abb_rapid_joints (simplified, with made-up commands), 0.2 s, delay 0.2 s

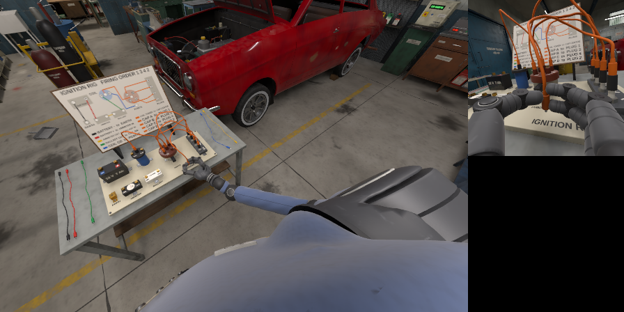R joints 8 28 -49 96 20 3 128, 775 -17 914, 87 49 3, 49 -85 -21, 5, tips 0 -16 158, 15 9 160, -15 15 159. Torso joints 913. Base. Camera 122 -39 1722, 56 -26 -79, -43 -90 0
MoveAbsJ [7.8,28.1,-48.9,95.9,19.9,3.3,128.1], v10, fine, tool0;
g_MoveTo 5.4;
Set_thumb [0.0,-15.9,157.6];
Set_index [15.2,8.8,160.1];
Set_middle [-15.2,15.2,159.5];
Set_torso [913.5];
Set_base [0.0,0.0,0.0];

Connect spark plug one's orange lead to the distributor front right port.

MoveAbsJ [16.9,24.3,-49.8,92.6,17.7,-1.9,123.1], v400, fine, tool0;
g_MoveTo 0.0;
Set_thumb [0.0,-1.4,148.6];
Set_index [15.2,-5.1,152.0];
Set_middle [-15.2,2.3,152.5];
Set_base [0.1,-0.1,0.0];
